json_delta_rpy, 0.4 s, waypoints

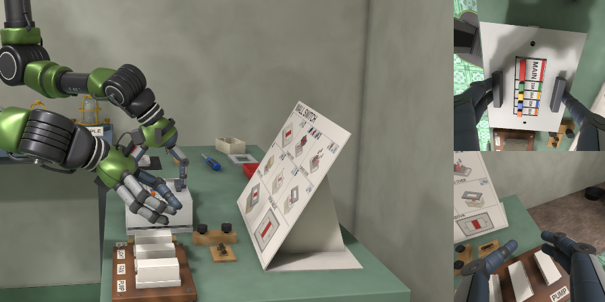R 600 -220 143, 82 0 -57, 0 -100 0, 37, tips 0 -28 145, 12 27 146, -12 26 146. L 476 106 90, 0 -1 -100, 93 37 0, 102, tips 0 57 146, 12 -61 147, -12 -61 147. Base. Camera 887 -1170 468, -19 96 -22, 98 20 2

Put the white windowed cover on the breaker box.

{"right": {"position": {"x": -0.2, "y": -0.1, "z": 0.0}, "grip": 0.30, "thumb": {"thumb_x": 0.0, "thumb_y": -0.3, "thumb_z": 0.1}, "index": {"index_x": 0.0, "index_y": -0.1, "index_z": -0.3}, "middle": {"middle_x": 0.0, "middle_y": 0.4, "middle_z": 0.1}}, "left": {"position": {"x": 0.0, "y": 0.0, "z": -4.8}, "rotation": {"roll": 0.0, "pitch": -0.1, "yaw": 0.0}, "grip": 0.69, "thumb": {"thumb_x": 0.0, "thumb_y": -29.6, "thumb_z": -0.9}, "index": {"index_x": 0.0, "index_y": 26.8, "index_z": 1.0}, "middle": {"middle_x": 0.0, "middle_y": 25.9, "middle_z": 1.0}}}
